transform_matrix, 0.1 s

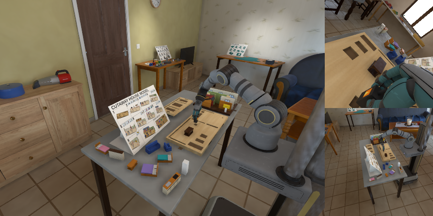R 455 -157 68, 0 2 -100, 1 100 2, 17, tips 12 25 104, 20 54 105, 6 55 105. Base. Camera 89 784 637, 51 -73 -46, -81 -58 2
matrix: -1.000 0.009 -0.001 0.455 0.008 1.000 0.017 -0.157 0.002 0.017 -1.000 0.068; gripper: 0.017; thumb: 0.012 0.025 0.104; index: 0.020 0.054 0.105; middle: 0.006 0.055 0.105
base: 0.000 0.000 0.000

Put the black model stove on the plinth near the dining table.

matrix: -1.000 0.003 -0.005 0.454 0.003 1.000 0.013 -0.158 0.005 0.013 -1.000 0.055; gripper: 0.002; thumb: 0.015 0.043 0.097; index: 0.019 0.044 0.102; middle: 0.005 0.046 0.102
